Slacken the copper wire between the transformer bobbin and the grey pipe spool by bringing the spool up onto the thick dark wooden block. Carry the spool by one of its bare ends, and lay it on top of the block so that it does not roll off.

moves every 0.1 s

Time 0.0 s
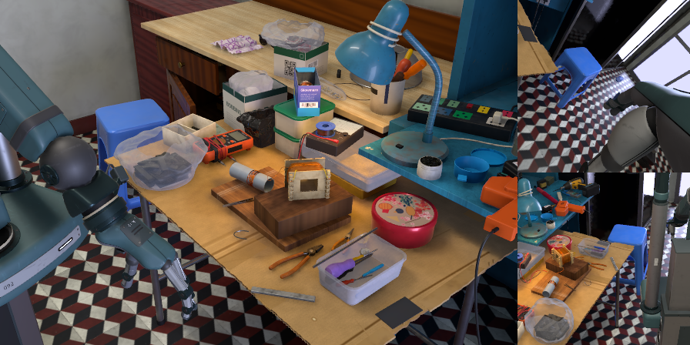C531 R463648407501600501588500453096t515488623i521606624m504606625e372544449

Rt500501500i500499500m500499500
R501500506500498500500t500512501i500488501m500488500
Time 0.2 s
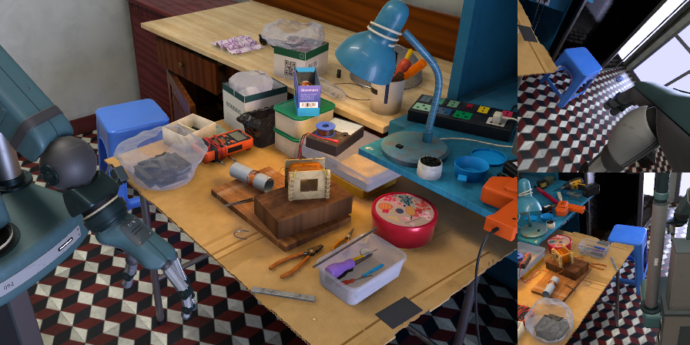C531 R463648407501600501588500453096t515489623i521604625m504606625e372544449

R502501516500495500500t500511501i500487501
R505502530500491500500t500515501i500486501m500488500
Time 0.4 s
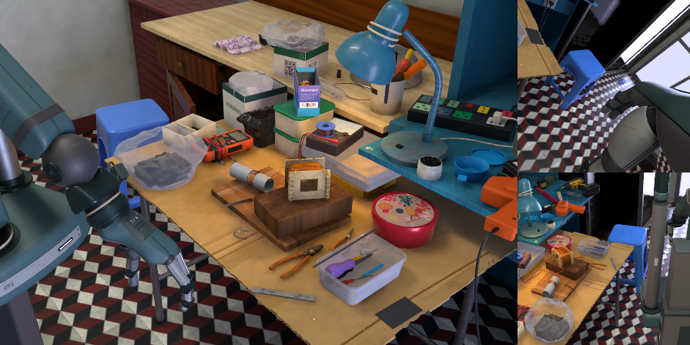C531 R463648411500600500590500457082t515498624i521594625m504596625e371544450

R507503543500487499500t500512500i500488500m500488500
R508504553500484499500t500513500i500489500m500488500
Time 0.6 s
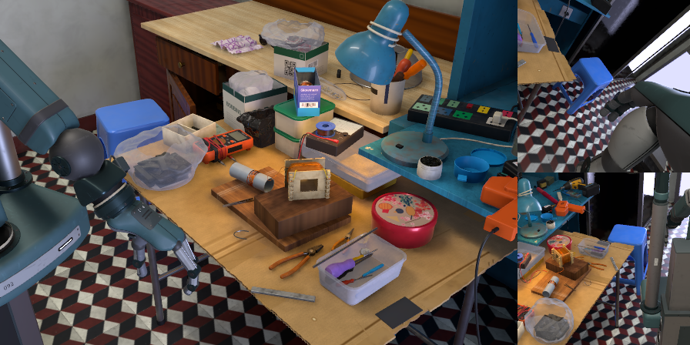C531 R465649420501600500594499467067t515506624i521587626m504589625e369544450

R509504558500482499500t500506500i500491500m500489500
R510504560500482499500t500505500i500496500m500495500
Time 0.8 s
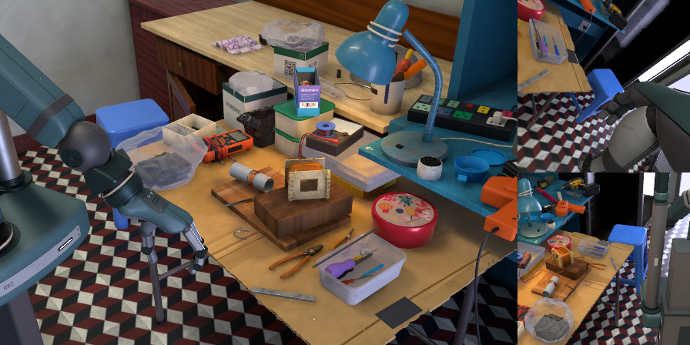C531 R466650432501600499598499479057t515510624i521581626m504583625e368544449

R510503560501482499500t500501500i500499500m500500499
R510502561501482499500t500510499i500495499m500498499
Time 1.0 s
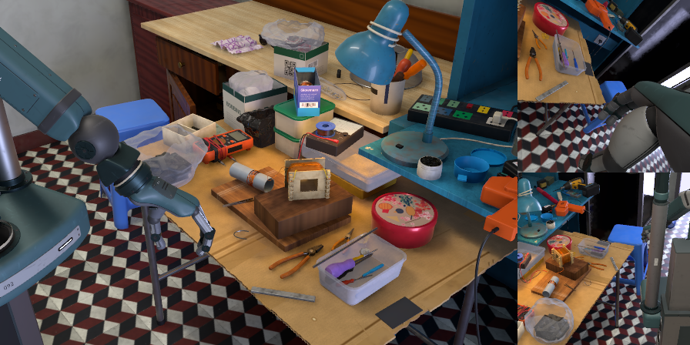C531 R468651443502600500600498492055t515511624i521581626m504583625e369544448

R510502562501482499500t500499500i500499500m500499500
R510503562501482499500t500508499i500494499m500496500
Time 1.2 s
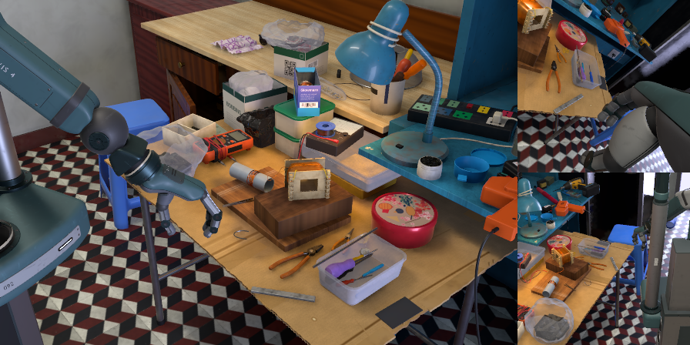C531 R470651455502600500600498505050t515515624i521579625m504581625e371544447

R509503562501482499500t500498500i500502500m500499500
R509502562501483499500m500499500
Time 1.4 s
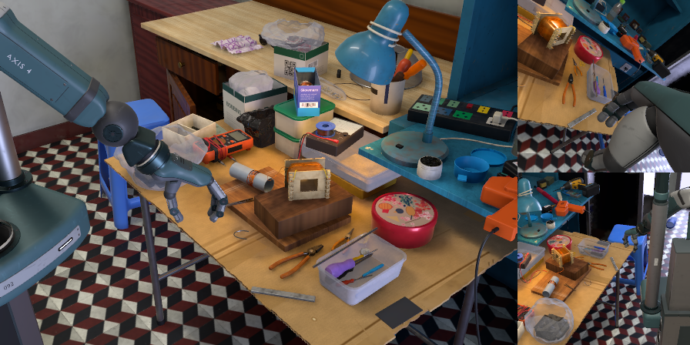C531 R472652467503600500598497517047t515516624i521578625m504580625e374544447

R509502562501484499500
R508503562501485499500
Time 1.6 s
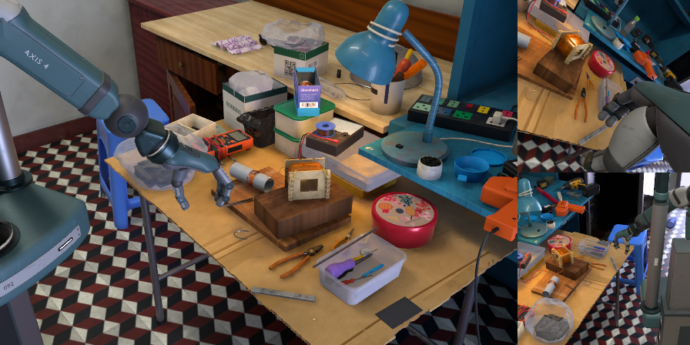C531 R474652479503600500596497528051t515514624i521580625m504580625e379544448

R508503562501485499500
R508503562501486499500
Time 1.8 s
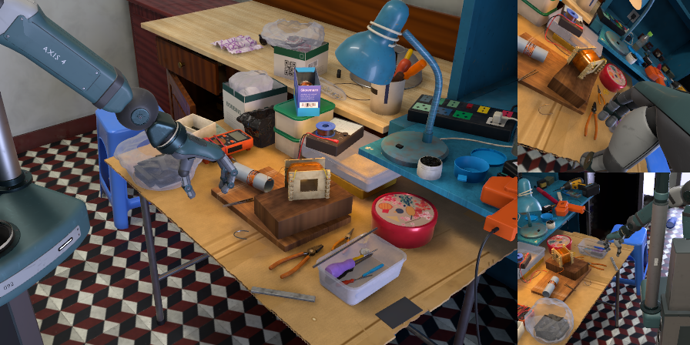C531 R475652488504600501593496535051t515514624i521580625m504580625e384544451

R508504562501487499500
R508505562501488499500
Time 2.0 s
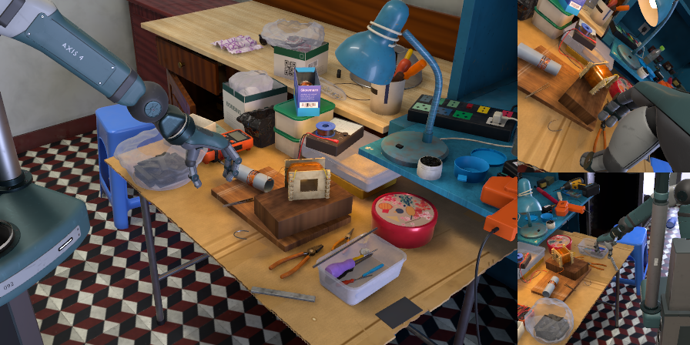C531 R477654503504600501589496546051t515514624i521580625m504580625e390545454

R508505561501489499500
R508506560501489499500
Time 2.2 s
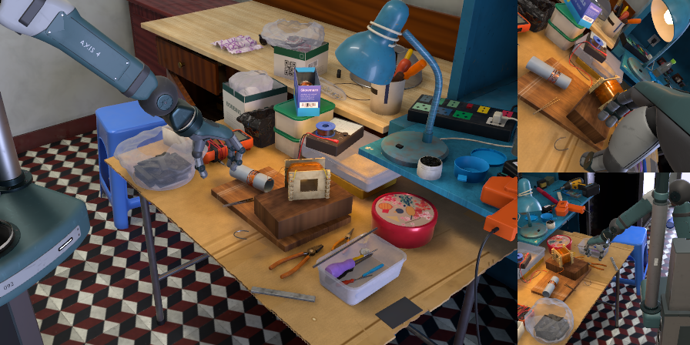C531 R479655515504600502585495553051t515514624i521580625m504580625e395547459

R507507560501490499500
R507509560501491499500
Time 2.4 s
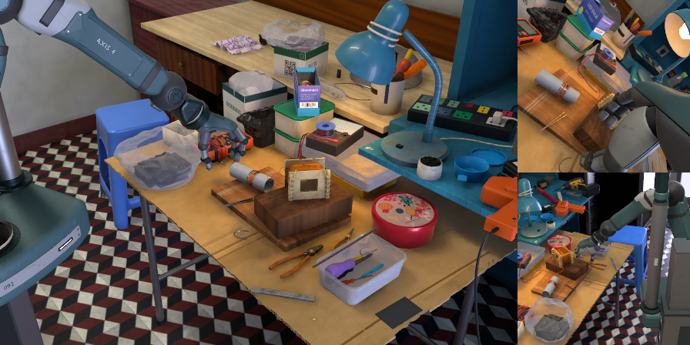C531 R481656527505600502581495559051t515514624i521580625m504580625e400549464

R508511559501491499500
R508513559501492499500
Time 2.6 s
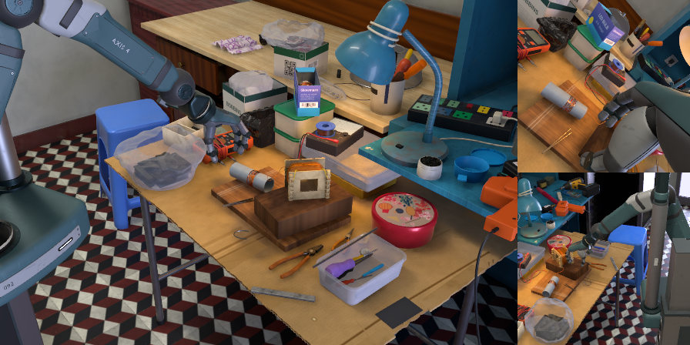C531 R482659539505600503577494564051t515514624i521580625m504580625e405552471

R508515558501492499500
R507518556501493499500
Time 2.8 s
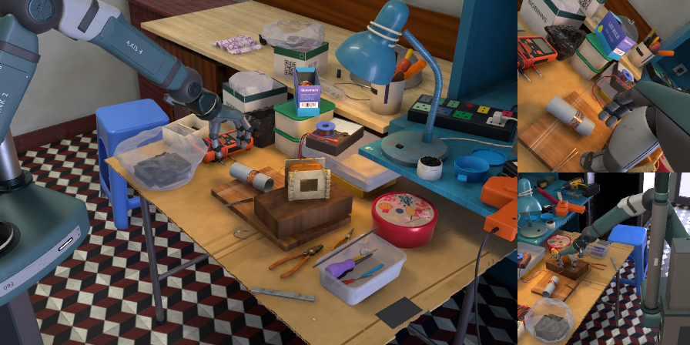C531 R484662550505600503573494568051t515514624i521580625m504580625e409557477

R507522554501494499500
R506525548501495499500
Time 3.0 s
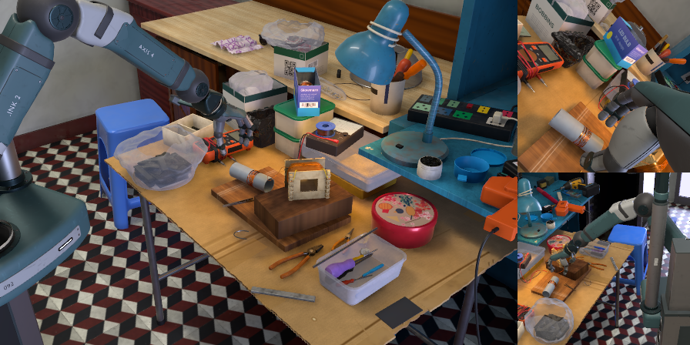C531 R485667561505600504570494571051t515514624i521580625m504580625e413562484

R505527540501496499500
R504524529501497499500
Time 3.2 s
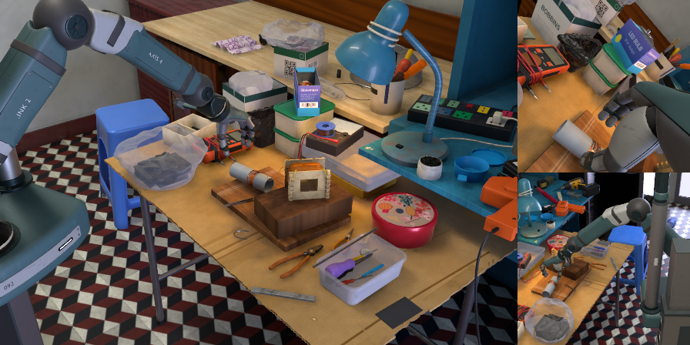C531 R486671567505600504568494573051t515514624i521580625m504580625e417568490

R503519520
R501511511
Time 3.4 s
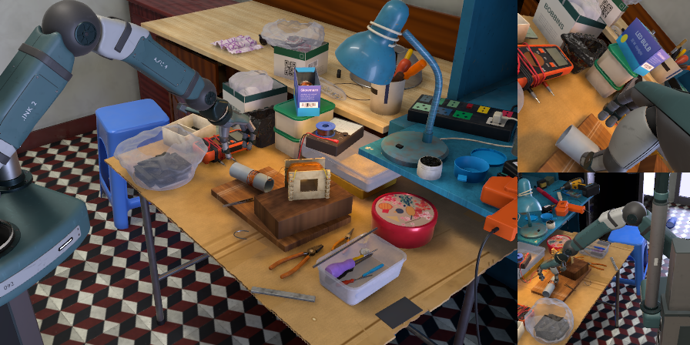C531 R487676572505600504567493574051t515514624i521580625m504580625e419572494

hold
R500501501500500500500
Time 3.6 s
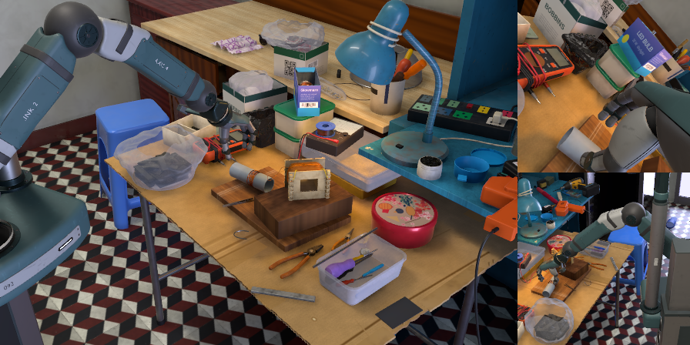C531 R487676573506600505567493574051t515514624i521580625m504580625e419573494

R500500500
hold
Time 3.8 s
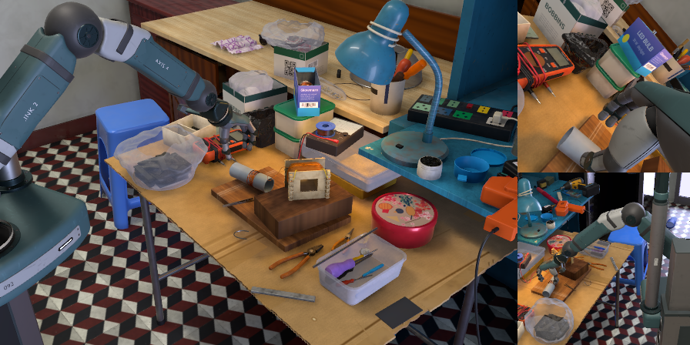C531 R487676573505600504567493574051t515514624i521580625m504580625e419573495

R500504501
R501511502500499499500
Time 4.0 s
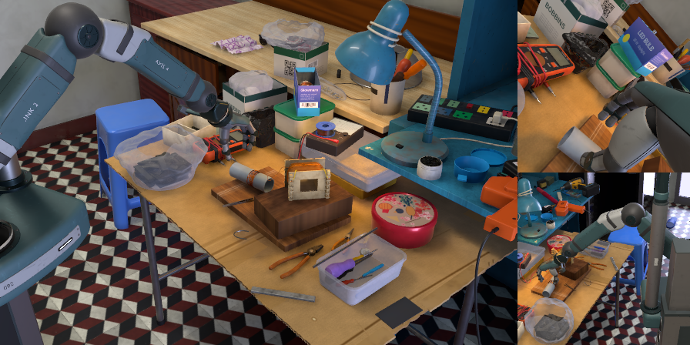C531 R487677573505600504567493574051t515514624i521580625m504580625e419573495

R501520504
R501526504
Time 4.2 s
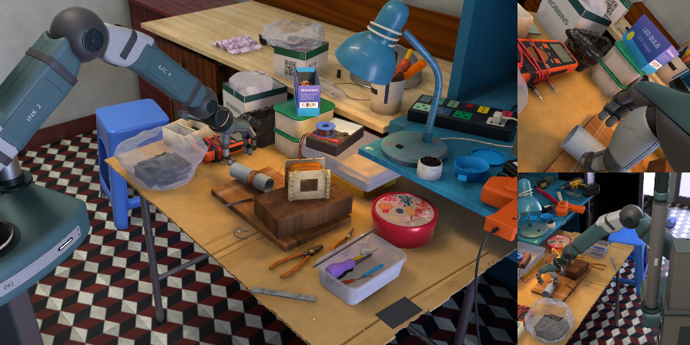C531 R487682574506600504566493574051t515514624i521580625m504580625e421575496

R501528503
R502525502
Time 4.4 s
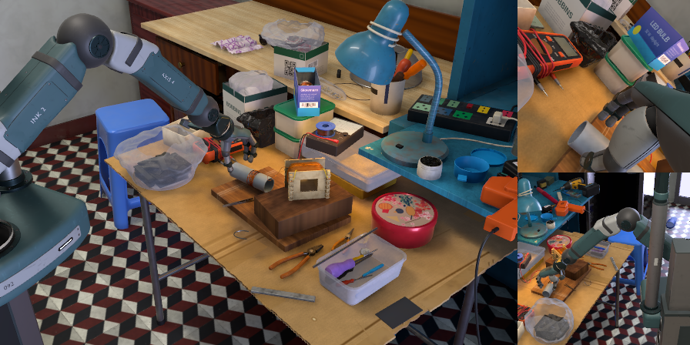C531 R488688574506600504566493574051t515514624i521580625m504580625e422579498

R501520502
R501514501
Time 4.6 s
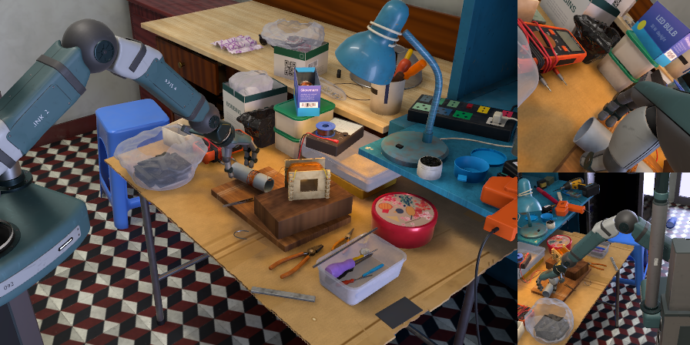C531 R488692575506600504566493574051t515514624i521580625m504580625e424582500

R500509500
hold
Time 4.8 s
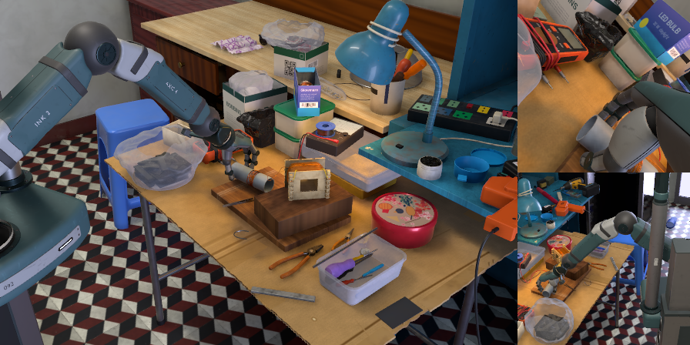C531 R488693575506600505566493574051t515514624i521580625m504580625e424583500

hold
hold
Rt500505500i500495500m500495500
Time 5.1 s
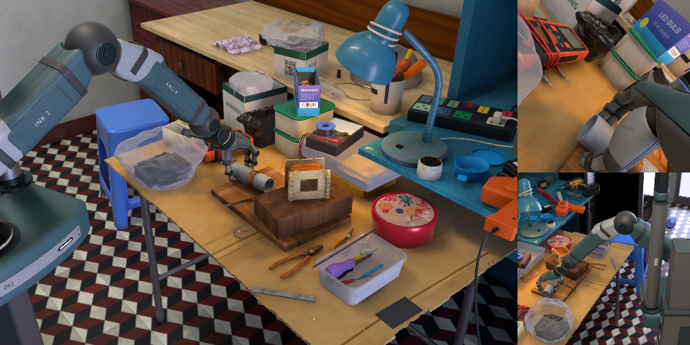C531 R488693575506600505566493574051t515514624i521580625m504580625e424583500

hold
hold
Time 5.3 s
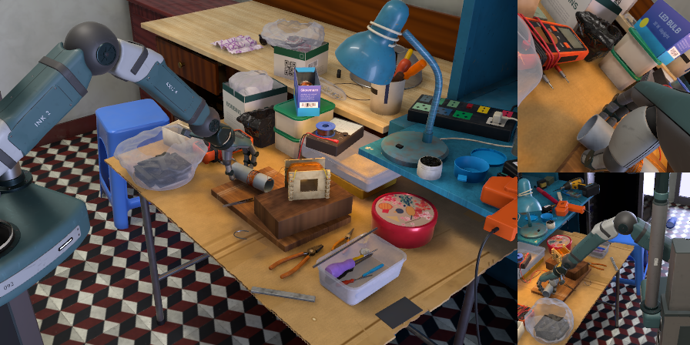C531 R488693575506600505566493574043t515518624i521576625m504576625e424583500

Rt500504500i500496500m500496500
Ri500496500m500496500
Rt500499500i500496500m500496500
Rt500506500m500499500
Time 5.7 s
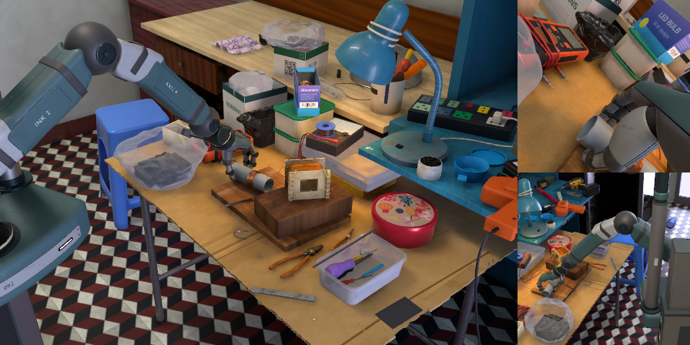C531 R488693575506600505566493574041t515518624i521574625m504574625e424583500

Rt501517497i500492498m500497499
Rt502527494i500487497m500495498
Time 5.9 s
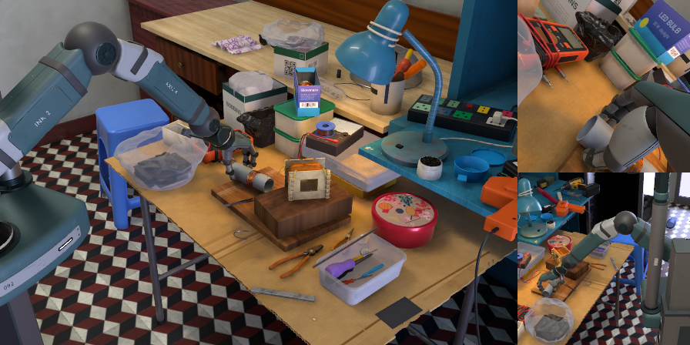C531 R488693575506600505566493574039t515520624i521573625m504574625e424583500

Rt502526493i499485496m500493497
Rt502526493i499483496m500490497
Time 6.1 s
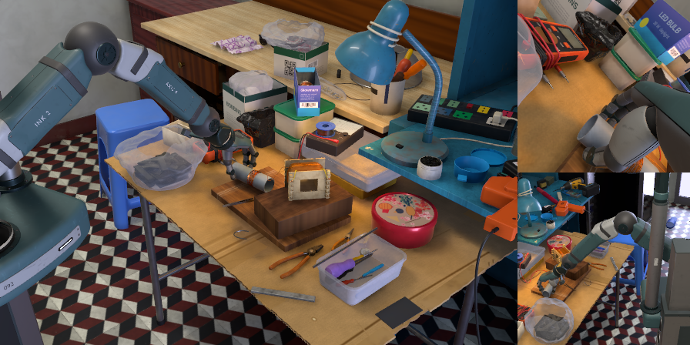C531 R488693575506600505566493574038t515521624i521573625m504574625e424583500

hold
R500497500
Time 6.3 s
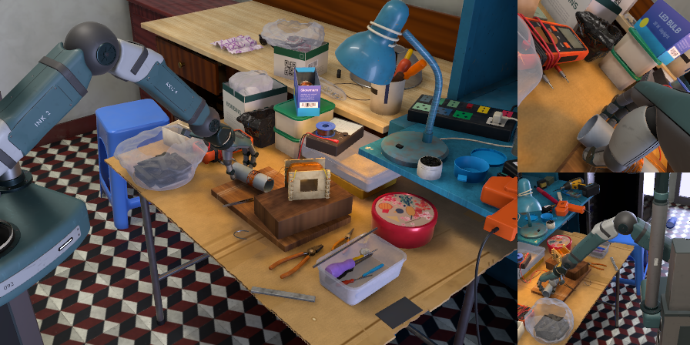C531 R488693575506600505566493574037t515521624i521573625m504573625e424583500

R500488499
R499477496501501500500
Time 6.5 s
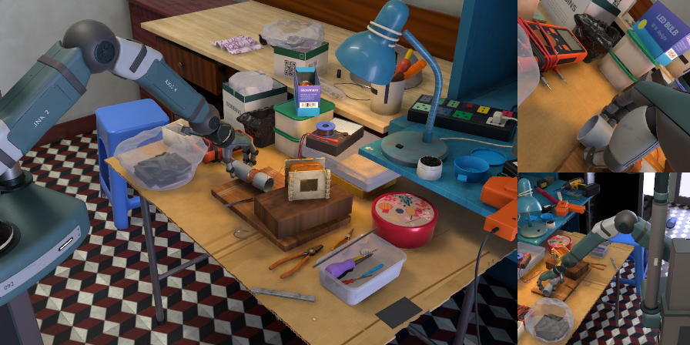C531 R488690575506600505566493574037t515521624i521573625m504573625e424582500

R498464489503505501500
R498458481505508503500
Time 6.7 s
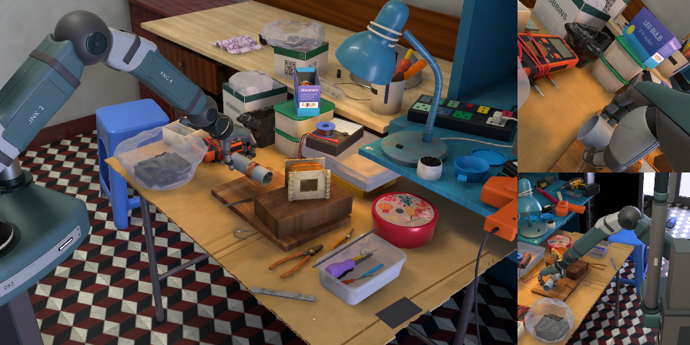C531 R487682572505600507570491571037t515521624i521573625m504573625e422577497

R498463475506510503500
R498473474506510503500
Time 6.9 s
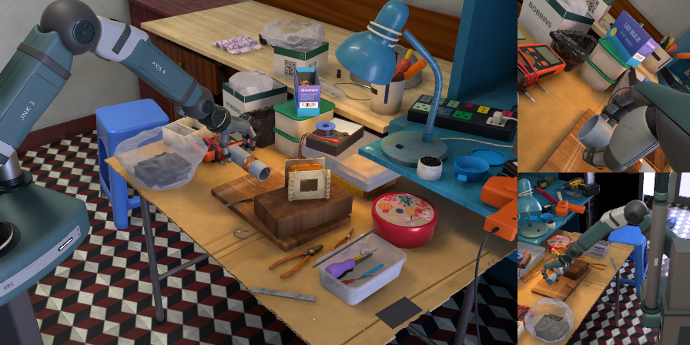C531 R487675567504599512575490565037t515521624i521573625m504573625e419571492

R498484479505508503500
R499490485503506502500
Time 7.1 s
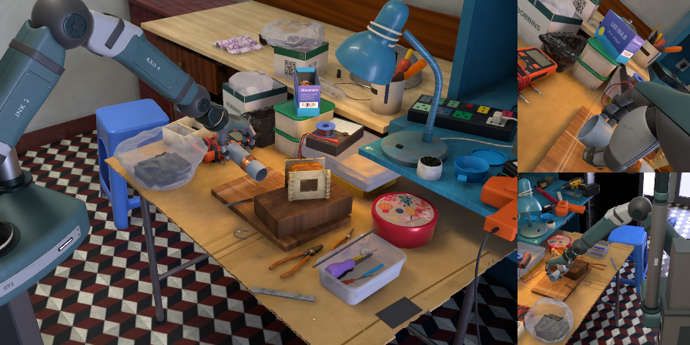C531 R486672563503599515579489561037t515521624i521573625m504573625e417567489

R500496491
hold
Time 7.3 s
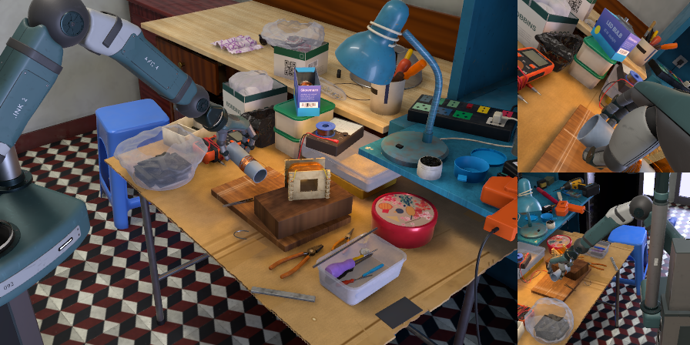C531 R486672562502599516580489559037t515521624i521573625m504573625e416565487

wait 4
R501499499
hold
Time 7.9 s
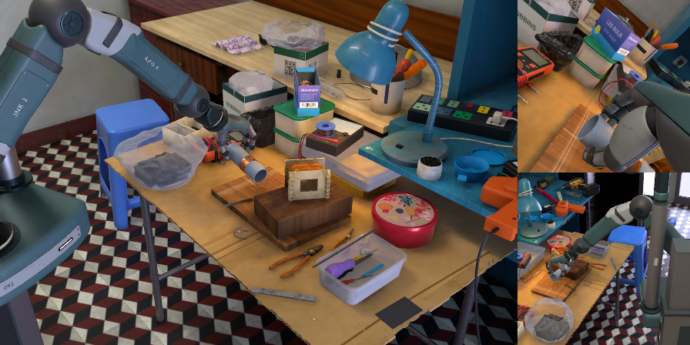C531 R486672562502599515580489560037t515521624i521573625m504573625e416566487

hold
R501500498
R503499492499500499500
